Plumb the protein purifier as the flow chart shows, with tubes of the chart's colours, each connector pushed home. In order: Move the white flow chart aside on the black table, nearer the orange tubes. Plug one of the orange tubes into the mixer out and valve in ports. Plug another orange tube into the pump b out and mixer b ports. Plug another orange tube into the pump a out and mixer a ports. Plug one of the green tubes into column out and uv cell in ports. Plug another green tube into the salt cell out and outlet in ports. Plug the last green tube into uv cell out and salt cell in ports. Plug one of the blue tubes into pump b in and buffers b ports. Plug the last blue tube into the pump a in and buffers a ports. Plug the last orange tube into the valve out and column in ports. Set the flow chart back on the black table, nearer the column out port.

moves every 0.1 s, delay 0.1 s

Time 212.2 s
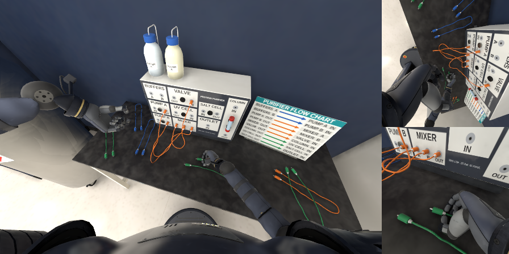C552 R519693335447585506510500599003t518532606i519558608m506544574r490540566l479539560e580632240 L443591333593526527527404499021t517478607i517428608m506457574r490460566l479461559e364553251 E500552

R501504499t499504500i500495500
R501503499t499504500i500496500
R501500499i500496500
R501496499t499501499i500498499
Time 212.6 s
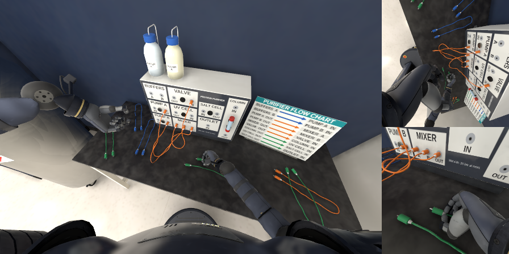C552 R519693335447585506510500599000t518536606i519554608m506543574r490540566l479539560e580633239 L443591333593526527527404499021t517478607i517428608m506457574r490460566l479461559e364553251 E500552

R501491500t500504498i501495497m500500498r500500498l500500498
R500487500t500506497i501494496m500500497r500500497
R500491499t500504498i501496498m500500497r500500497l501500497
Rm500500497r500500497
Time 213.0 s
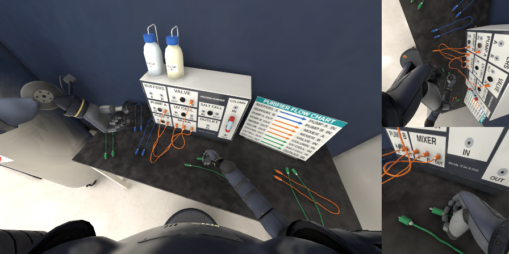C552 R519689334447585506510500599000t518536606i519553608m507544572r490540564l479539558e580632238 L443591333593526527527404499021t517478607i517428608m506457574r490460566l479461559e364553250 E500552

R500499500m500500497r500500497l501501498
Rm500500497r500500497l500500498
R500498501 L501501500
R500490500500499501500m500500497r500501498l500500498 L503507499497497496500
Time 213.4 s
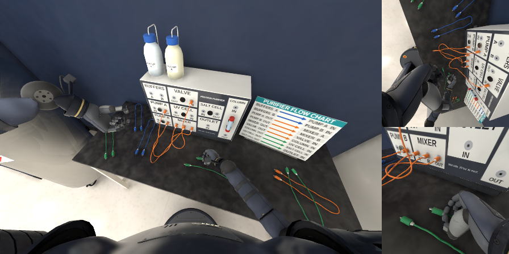C552 R519689334447585506510500599000t517536606i519553608m507544568r490540560l479540555e580632238 L443591333593526527527404499021t517478607i517428608m506457574r490460566l479461559e364553250 E500552

R501479500499499503500 L506516497494494491500
R503466500497498508500 L511529494491490488500
R504454501494496512500m500501499r499501499l500501499 L517539490489487485500
R505444501493494516500 L523548486487483482500
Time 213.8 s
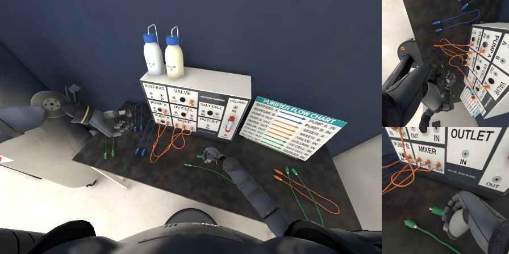C552 R520678334441581502508504600000t517536606i519553608m507544566r490541559l479540553e589629241 L447600332592516535513402511021t517478607i517428608m506457574r490460566l479461559e364556250 E500552

R506439501491493519500t501505498i501495498m500501499r500501499l500501499 L527553483485478480500
R506437501490493521500t501506497i501494497m500500498r500501498l500501499 L529555479484474479500
R505437501490493522500t501507497m500500498 L529553477483473478500
R504439501490493522500t501508496i501493496r500501499l500501499 L526548478484474480500
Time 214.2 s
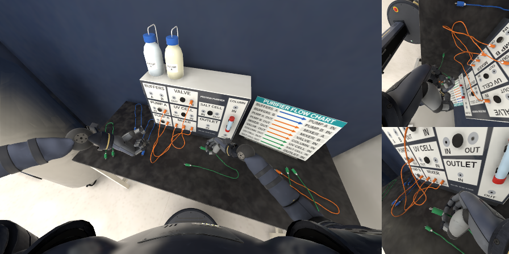C552 R521651334422561486496517598000t518536606i520552608m507545564r490542557l478541552e603621249 L458622325578501563476408531021t517478607i517428608m506457574r490460566l479461559e365563253 E500552

R502441501489493522500t501509496i501492495r500501499 L524543479484474482500
R500441501488493522500 L524542478483474482500e512543506
R498439501487494523500i500492495 L524544477481472481500e516551502
R496438500487494523500 L523545477479471481500
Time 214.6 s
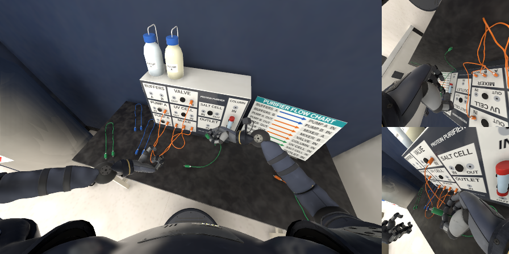C552 R521625333409530470479529593000t518536607i521552608m507545563r490543556l478542551e606617255 L467641317548502588439428535021t517478607i517428608m506457574r490460566l479461559e370581256 E500552

R494438500487495523500 L523543478477472482500
R492439500486496523500 L521541480475473484500
R490440499485497524500 L519540482475475486500
R488440498486497523500t501506497i498494497m500501499l500500499 L515535485476478488500
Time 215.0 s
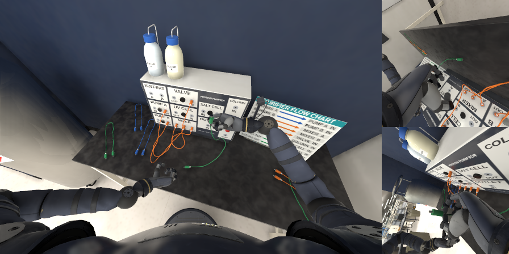C552 R518596333408491462462537584000t517537607i522551608m507545563r490543556l478542551e602618261 L476660308512526596412458523021t517478607i517428608m506457574r490460566l479461559e381600256 E500552

R486441498487498522500t501507496i498494496 L511529488479482491500
R486443497488499520500t501505498i498496498 L507521492484488494500
R486447496490499517500i500495497m500499501l501499501 L504515495489493497500
R488451496494500511500t502506497i501494497 L502509497494497498500
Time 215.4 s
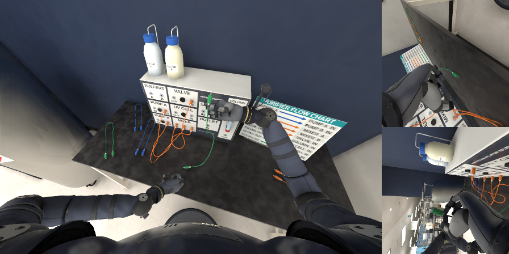C552 R513570332417457465448539576000t516536607i519552608m507546562r490543556l478542551e596619266 L479672303495551586404474510021t517478607i517428608m506457574r490460566l479461559e387608256 E500552

R490456496t502507496i501494496
R493463495499500501500i502493496 L500500500500500500500
R495468494t501506497i501494497m500501500
R495475494t501505498i500496498
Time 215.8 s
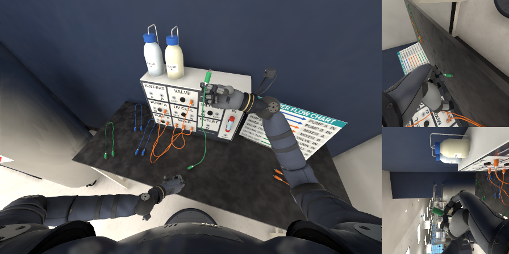C552 R509552330420450466445538574000t517536607i521551608m507544564r490543556l478541551e597614274 L480674303494554584404475509021t517478607i517428608m506457574r490460566l479461559e387608256 E500552

R495482496m500500501r500500501
R495488498
R496492499r500499501l500500501
R497496500
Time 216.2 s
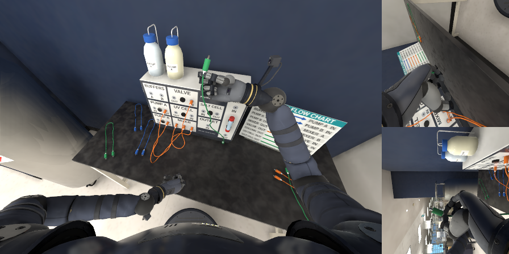C552 R507545329420450466445538574000t516536607i519551608m507545564r490543557l478541552e598611278 L480674303494554584404475509021t517478607i517428608m506457574r490460566l479461559e387608256 E500552

hold
hold
hold
hold
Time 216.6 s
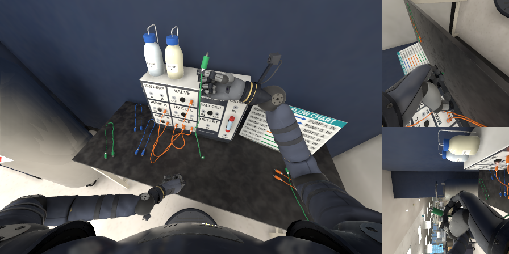C552 R506544329420450466445538574000t516536607i519551608m507545564r490542557l478541552e598611279 L480674303494554584404475509021t517478607i517428608m506457574r490460566l479461559e387608256 E500552

hold
hold
hold
hold
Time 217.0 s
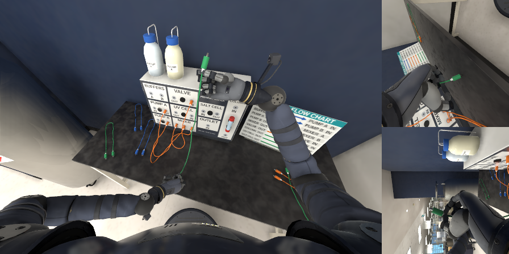C552 R506544329420450466445538574000t516536607i519551608m507545564r490542557l478541552e598611279 L480674303494554584404475509021t517478607i517428608m506457574r490460566l479461559e387608256 E500552

hold
hold
hold
hold
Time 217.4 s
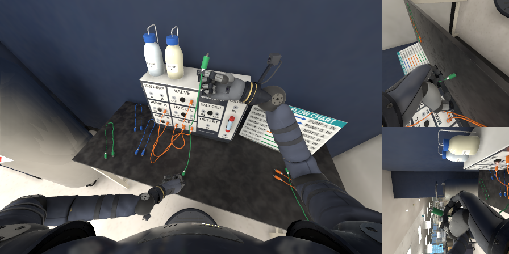C552 R506544329420450466445538574000t516536607i519551608m507545564r490542557l478541552e598611279 L480674303494554584404475509021t517478607i517428608m506457574r490460566l479461559e387608256 E500552

hold
R500502500
R500504500
R500506500
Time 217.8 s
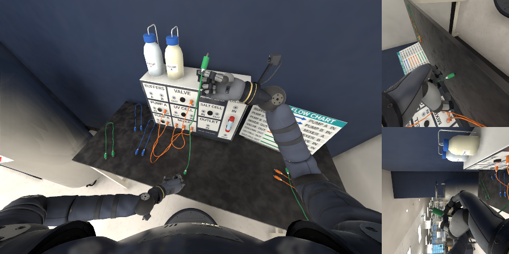C552 R506545329420450466445538574000t516536607i519551608m507545564r490542557l478541552e598612278 L480674303494554584404475509021t517478607i517428608m506457574r490460566l479461559e387608256 E500552

R500508499
R500508499
R500508500
R500506500
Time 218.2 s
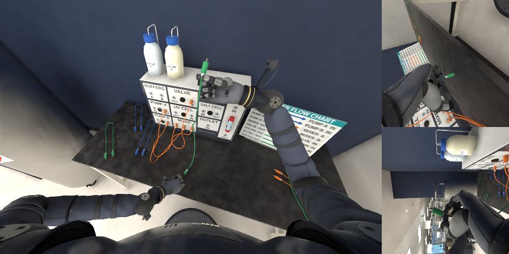C552 R506548329420450466445538574000t516536607i519551608m507545564r490542557l478541552e597613276 L480674303494554584404475509021t517478607i517428608m506457574r490460566l479461559e387608256 E500552

R500504500
R500502500
hold
hold
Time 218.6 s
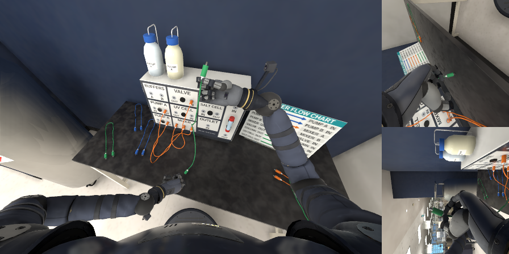C552 R506550329420450466445538574000t516536607i519551608m507545564r490542557l478541552e597614275 L480674303494554584404475509021t517478607i517428608m506457574r490460566l479461559e387608256 E500552

hold
hold
L509502500498501502500e508503512
L519505502495501505500
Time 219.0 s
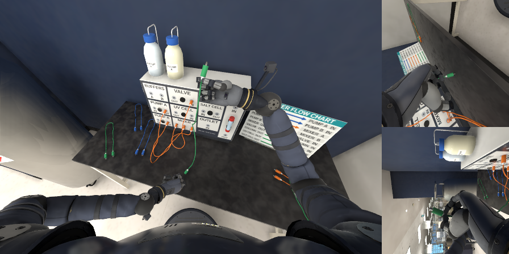C552 R506550329420450466445538574000t516536607i519551608m507545564r490542557l478541552e597614275 L480674303494554584404475510021t517478607i517428608m506457574r490460566l479461559e388608258 E500552

L529508506492501507500
L534511508491501508500
L527509511493501506500
L514507512496500504500
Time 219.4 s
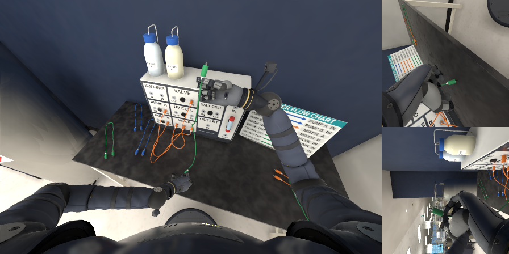C552 R506550329420450466445538574000t516536607i519551608m507545564r490542557l478541552e597614275 L492678305490562578407467514021t517478607i517428608m506457574r490460566l479461559e401613270 E500552

L504504508
hold
hold
hold
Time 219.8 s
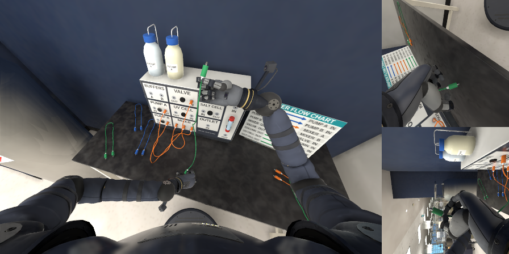C552 R506550329420450466445538574000t516536607i519551608m507545564r490542557l478541552e597614275 L494680308488564576408465515021t517478607i517428608m506457574r490460566l479461559e403614272 E500552

hold
hold
R500500500
hold
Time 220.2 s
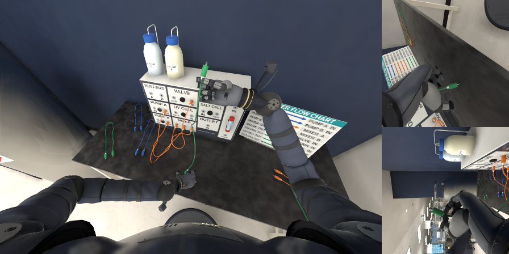C552 R506550329420450466445538574000t516536607i519551608m507545564r490542557l478541552e597614275 L494680308488564576407465515021t517478607i517428608m506457574r490460566l479461559e403613272 E500552

hold
hold
hold
hold
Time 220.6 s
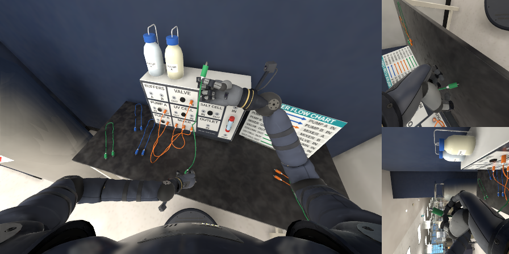C552 R506550329420450466445538574000t516536607i519551608m507545564r490542557l478541552e597614275 L494680308488564576407465515021t517478607i517428608m506457574r490460566l479461559e403613272 E500552

hold
L503501502499501500500t500495500i501505500
L506503506499502501500
L508505511499503502500i500505500
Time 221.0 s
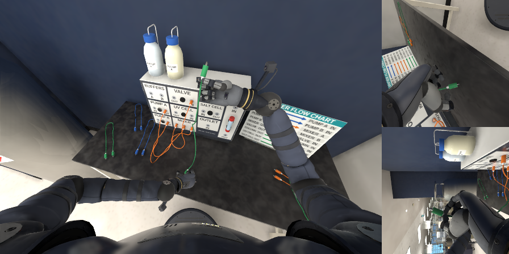C552 R506550329420450466445538574000t516536607i519551608m507545564r490542557l478541552e597614275 L495680309489564576408465516017t517476607i517431608m506457574r490460566l479461559e404613274 E500552

L509508514498504503500i500502500
L507508515t500499500
L503507514499502501500t500501499i501502499
L502504511t500498498i501505498m500500498r500500498l500500499
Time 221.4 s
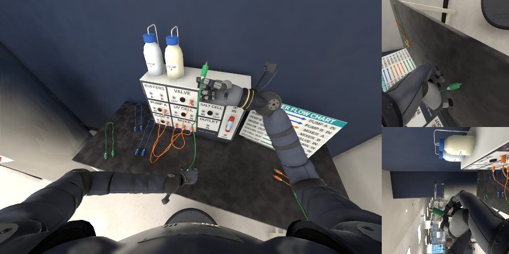C552 R506550329420450466445538574000t516536607i519551608m507545564r490542557l478541552e597614275 L498683315490565575410462521013t517473607i517434608m506457574r490460566l479461559e408612278 E500552

L500503508t500499500i500500499m500499500r499500500l500500501
Li499498501m500500501r500500501l500500501
Lr500500501l500500501
hold
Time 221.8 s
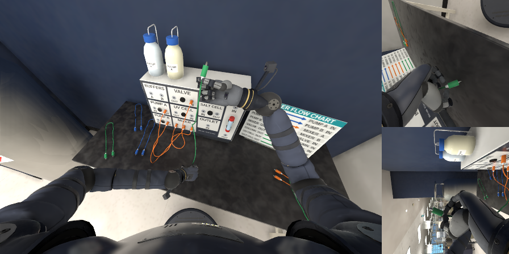C552 R506550329420450466445538574000t516536607i519551608m507545564r490542557l478541552e597614275 L498684318491565575410462522012t517472606i517434608m506456574r490460566l479461560e409612280 E500552

L500500500
Lt501496500i501505500
Lt501495500
Li501505500
Lt500498500i501505500
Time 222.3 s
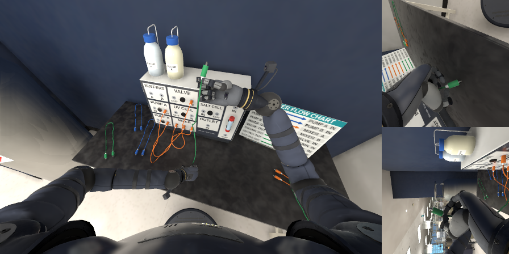C552 R506550329420450466445538574000t516536607i519551608m507545564r490542557l478541552e597614275 L498684318491565575410462522006t518468607i518438608m506457575r490460566l479461560e409612280 E500552

Li500505500
Lt499499500i500505500
Lt500497500i500505500
Lt500496500i501505500
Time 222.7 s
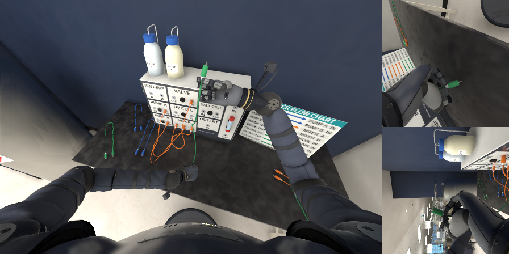C552 R506550329420450466445538574000t516536607i519551608m507545564r490542557l478541552e597614275 L498684318491565575410462522001t517466607i518444608m507457575r490460566l479461560e409612280 E500552

Li501505500
Lt500501499i500501499
Lt500497498i500504497m500500499r500500499l500500499
Lt501493496i501507495m500500497r500500497l501500497
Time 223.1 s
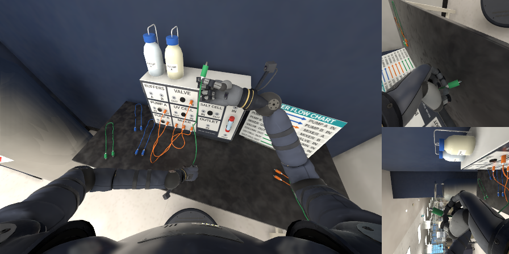C552 R506550329420450466445538574000t516536607i519551608m507545564r490542557l478541552e597614275 L498684318491565575410462522000t517465607i519447609m507457575r490460566l479461560e409612280 E500552

Lt501491496i502509495
Lm500500497r500500497l501499497
Lm500500497r500500497l501500497
Lm500500497r500500497l500500498
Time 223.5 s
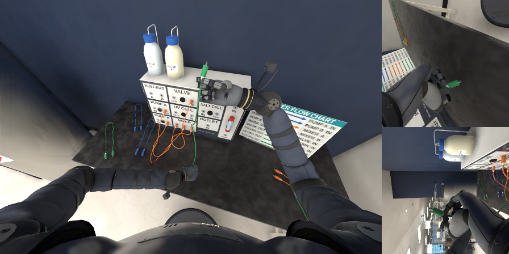C552 R506550329420450466445538574000t516536607i519551608m507545564r490542557l478541552e597614275 L498684318491565575410462522000t518464606i520448608m507457571r490460563l479460556e409612280 E500552

Lm500500497r500500497l500500498
Lm500500497r500500497l500500498
hold
Lm500500497r500499498l500499498
L500499500
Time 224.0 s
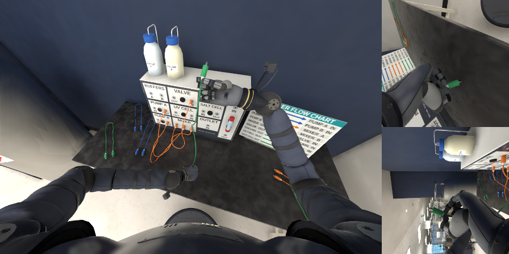C552 R506550329420450466445538574000t516536607i519551608m507545564r490542557l478541552e597614275 L498684318491565575410462522000t518463606i520448608m507457566r490460558l479460553e409612280 E500552

L500495500
L500492500m500499498r499499499l500499499
L500494500
hold
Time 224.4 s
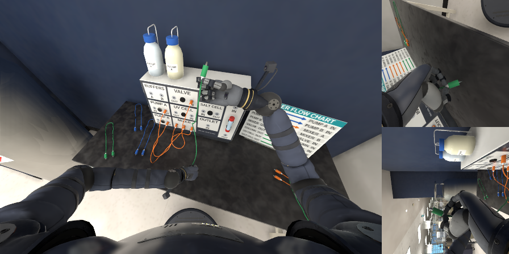C552 R506550329420450466445538574000t516536607i519551608m507545564r490542557l478541552e597614275 L498682318491565575410462522000t518463606i520448608m507456563r490459557l478459551e408611280 E500552

Lm500499499r500499499
hold
hold
L500490499
R500501500 L500478499
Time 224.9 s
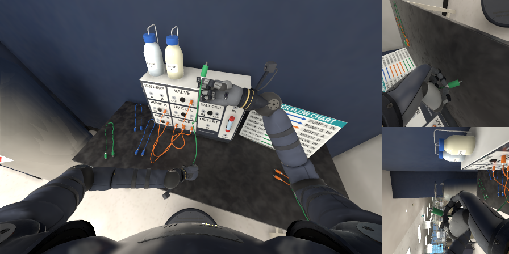C552 R506550329420450466445538574000t516536607i519551608m507545564r490542557l478541552e597614275 L498680317491565575410462522000t518463606i520448608m507455563r490458556l478459551e408611280 E500552

R503508500497503499500 L499469500504502499500e490487507
R506518500492505497500 L499466500509506498500e486487504
R511531499488507496500 L498476500517514496500e480492492
R515542499486508495500 L498489499524521495500
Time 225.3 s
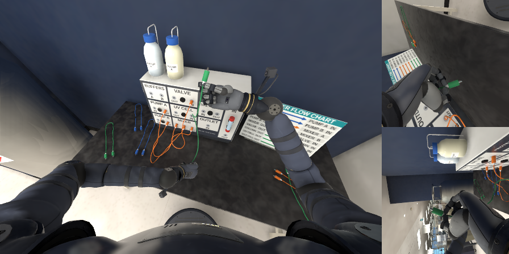C552 R509557329416450477451548573000t516536607i519551608m507545564r490542557l478541552e602614268 L498668318501555584411462526000t518463606i520448608m507455563r490458556l478459551e402606281 E500552

R517551500485509494500 L498497496526525496500
R518557501483510494500 L499498494526526498500
R519560501483511494500 L499496494526527500500
R519560501483511494500 L500494494526528502500
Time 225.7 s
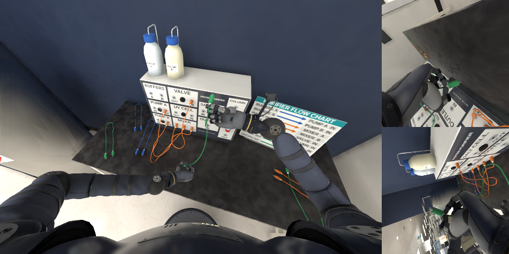C552 R517581331411455501467568565000t516536607i519551608m507545564r490542557l478541552e612613252 L499665316536520591423452541000t518463606i520448608m507455563r490458556l478459551e393607270 E500552

R519559501483510494500i501495497m500500501 L502491494525528504500
R519559501483510494500 L502489495524528506500
R518559502483510493500 L501486499524528509500
R519559503483510493500 L500483503524527511500e494492503
